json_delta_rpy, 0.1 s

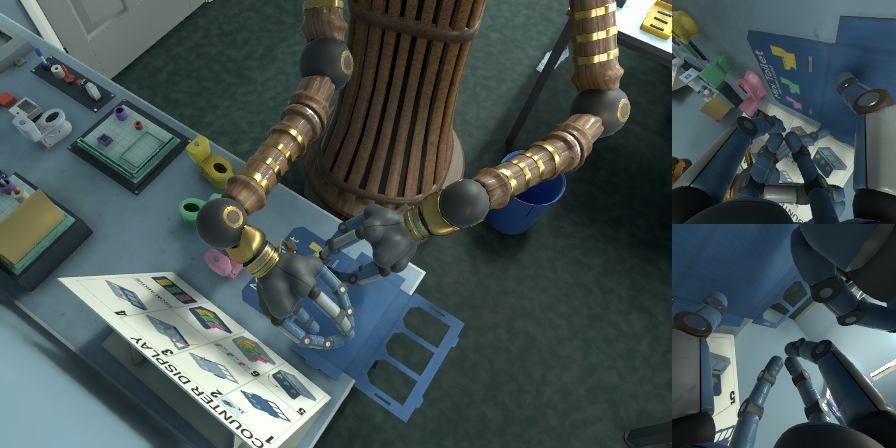R 872 72 123, 23 78 -58, 16 55 82, 105, tips 0 -109 179, 15 0 179, 0 15 179, -15 0 179. L 743 14 101, 36 -72 -59, -27 53 -80, 97, tips 0 102 181, 15 0 179, 0 -15 179, -15 0 179. Camera 1127 120 1007, -46 -12 -88, -29 96 2

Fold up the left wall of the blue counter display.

{"right": {"position": {"x": 2.5, "y": -0.8, "z": -0.9}}, "left": {"grip": 0.54}}
